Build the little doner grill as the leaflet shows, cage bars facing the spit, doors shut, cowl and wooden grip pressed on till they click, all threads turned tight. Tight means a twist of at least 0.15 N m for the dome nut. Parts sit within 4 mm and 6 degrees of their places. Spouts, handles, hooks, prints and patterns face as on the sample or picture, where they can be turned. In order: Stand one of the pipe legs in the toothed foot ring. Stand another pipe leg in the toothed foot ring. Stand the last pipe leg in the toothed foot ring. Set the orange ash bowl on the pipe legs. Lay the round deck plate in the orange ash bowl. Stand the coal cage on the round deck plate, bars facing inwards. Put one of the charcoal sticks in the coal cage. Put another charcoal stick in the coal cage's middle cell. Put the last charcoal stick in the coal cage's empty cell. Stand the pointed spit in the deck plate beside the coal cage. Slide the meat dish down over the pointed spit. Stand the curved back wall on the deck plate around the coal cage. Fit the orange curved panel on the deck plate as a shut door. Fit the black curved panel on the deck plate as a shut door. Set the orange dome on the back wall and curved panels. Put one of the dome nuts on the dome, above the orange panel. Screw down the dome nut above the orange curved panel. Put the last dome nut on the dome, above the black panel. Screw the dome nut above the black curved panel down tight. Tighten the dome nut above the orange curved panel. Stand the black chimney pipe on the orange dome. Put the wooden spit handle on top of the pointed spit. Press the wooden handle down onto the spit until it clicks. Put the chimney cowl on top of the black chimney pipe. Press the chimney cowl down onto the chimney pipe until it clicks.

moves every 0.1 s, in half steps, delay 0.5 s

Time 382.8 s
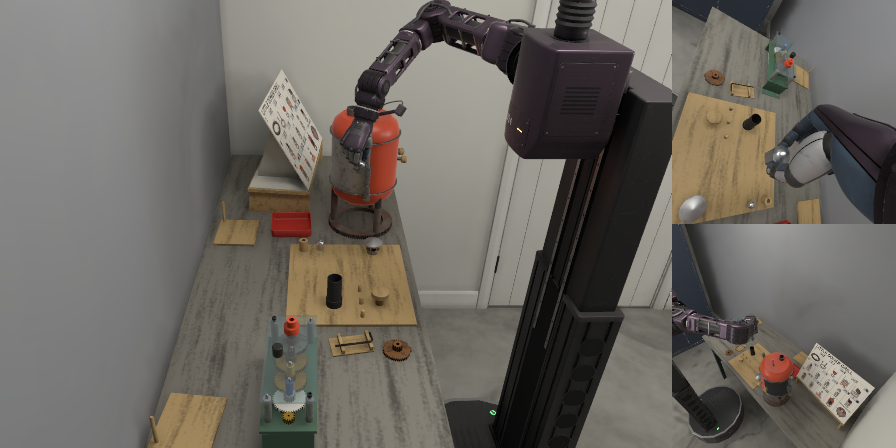C532 R519661578507598519449520416009t513524604i513553605m506537552r491535547l481536543e565584633

hold
hold
R506494511
R513486527500498503500e541510521
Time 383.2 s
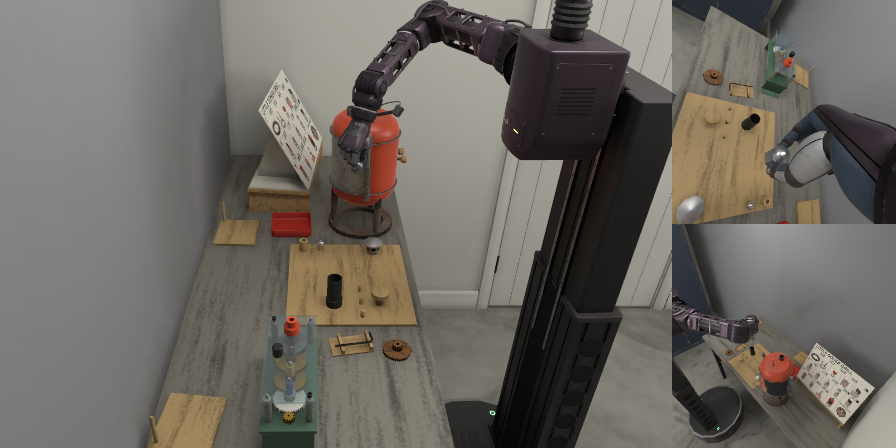C532 R518661578507598519449520416009t513524604i513553605m506537552r491535547l481536543e566584634

R530470541500496506500e567508530
R543456548500494506500e586506532
R550444555501494504500
R551442562501494504500
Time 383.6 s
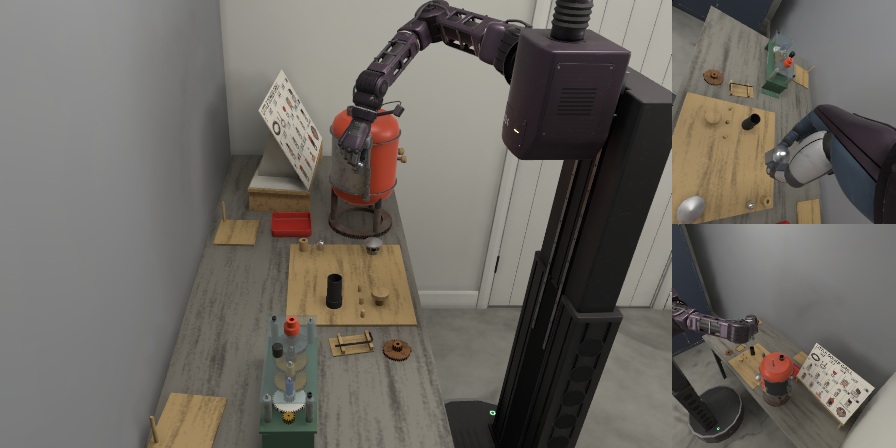C532 R518661578507598519449520416009t513524604i513553605m506537552r491535547l481536543e566584634

R544446572497494503500
R534456582493494501500
R513476592487494501500
R492496596484494501500
